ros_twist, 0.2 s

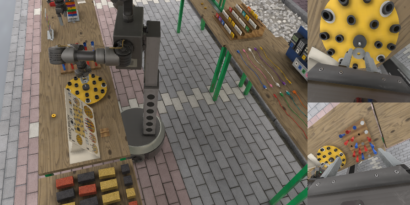R 566 -284 1217, 0 0 -100, 0 -100 0, 110. L 383 86 935, 0 0 -100, -75 -66 0, 37. Base. Camera -73 1506 2343, -3 -66 -75, -100 0 4

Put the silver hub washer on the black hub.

right_twist: {linear: {x: 0.000, y: -0.002, z: 0.000}, angular: {x: 0.00, y: 0.00, z: 0.00}}
right_gripper: {position: 0.110}
left_twist: {linear: {x: 0.025, y: -0.033, z: -0.070}, angular: {x: 0.01, y: 0.01, z: -0.05}}
left_gripper: {position: 0.022}
cmd_vel: {linear: {x: 0.000, y: 0.000}, angular: {z: 0.00}}
